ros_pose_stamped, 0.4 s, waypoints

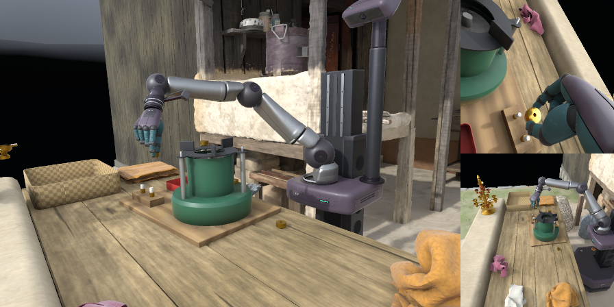R 635 -216 175, 0 0 -100, 74 67 0, 10, tips 15 29 124, 16 64 126, 7 45 63, -10 42 56, -22 42 51. Base. Camera 1095 676 347, -64 -74 -19, -75 66 -4
pose: {position: {x: 0.6349, y: -0.2162, z: 0.1750}, orientation: {x: 0.406, y: 0.914, z: 0.000, w: 0.000}}
gripper: {position: 0.0102}
thumb: {thumb_x: 0.0149, thumb_y: 0.0292, thumb_z: 0.1239}
index: {index_x: 0.0157, index_y: 0.0642, index_z: 0.1255}
middle: {middle_x: 0.0067, middle_y: 0.0446, middle_z: 0.0632}
ring: {ring_x: -0.0102, ring_y: 0.0419, ring_z: 0.0559}
little: {little_x: -0.0218, little_y: 0.0416, little_z: 0.0511}
base: {forward: 0.0000, left: 0.0000, turn_left: 0.000}

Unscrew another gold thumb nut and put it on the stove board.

pose: {position: {x: 0.6198, y: -0.3094, z: 0.1150}, orientation: {x: 0.467, y: 0.884, z: -0.004, w: 0.001}}
gripper: {position: 0.0000}
thumb: {thumb_x: 0.0159, thumb_y: 0.0392, thumb_z: 0.1212}
index: {index_x: 0.0171, index_y: 0.0529, index_z: 0.1217}
middle: {middle_x: 0.0067, middle_y: 0.0442, middle_z: 0.0633}
ring: {ring_x: -0.0099, ring_y: 0.0417, ring_z: 0.0564}
little: {little_x: -0.0213, little_y: 0.0413, little_z: 0.0514}
base: {forward: 0.0002, left: -0.0001, turn_left: 0.000}
